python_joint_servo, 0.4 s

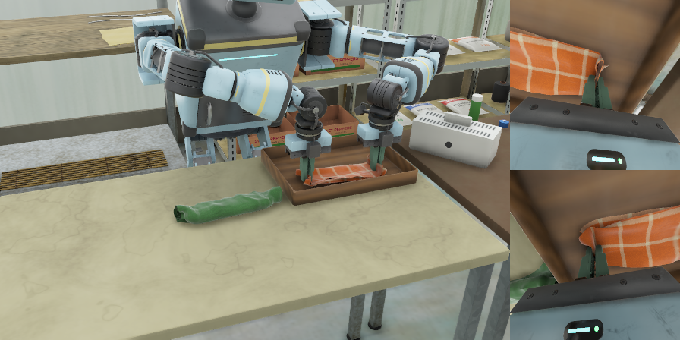R joints 129 -2 -108 88 99 -72 85, 449 80 23, 0 1 -100, -4 100 1, 4. L joints 114 61 -90 118 84 -85 59, 449 283 24, 0 -1 -100, -2 100 -1, 3. Torso joints 352. Base. Camera 1639 -415 757, -84 25 -49, 28 96 0
right.servo_j([2.247, -0.032, -1.884, 1.529, 1.732, -1.256, 1.475])
right.gripper.move(0.004)
left.servo_j([1.982, 1.059, -1.579, 2.064, 1.460, -1.489, 1.026])
left.gripper.move(0.003)
torso.move(0.352)
base.move(0.000, 0.000, 0.000)

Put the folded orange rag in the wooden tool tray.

right.servo_j([2.251, 0.006, -1.888, 1.568, 1.726, -1.260, 1.475])
right.gripper.move(0.030)
left.servo_j([1.978, 1.097, -1.574, 2.061, 1.462, -1.487, 0.993])
left.gripper.move(0.030)
